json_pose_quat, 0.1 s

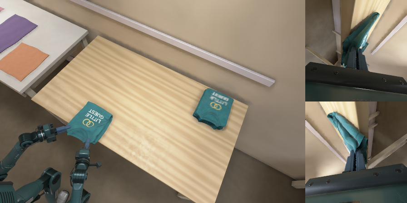R 479 -115 835, 78 49 -39, -44 -1 -90, 3. L 487 38 841, 79 -50 -36, 42 1 91, 4. Base. Camera 414 -539 1844, 42 19 -89, 47 -88 3
{"right": {"position": [0.479, -0.115, 0.835], "rotation": [0.512, -0.679, 0.482, -0.210], "gripper": 0.003}, "left": {"position": [0.487, 0.038, 0.841], "rotation": [0.526, 0.671, 0.479, 0.210], "gripper": 0.004}, "base": [0.000, 0.000, 0.000]}

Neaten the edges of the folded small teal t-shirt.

{"right": {"position": [0.479, -0.118, 0.838], "rotation": [0.513, -0.679, 0.482, -0.210], "gripper": 0.006}, "left": {"gripper": 0.001}}
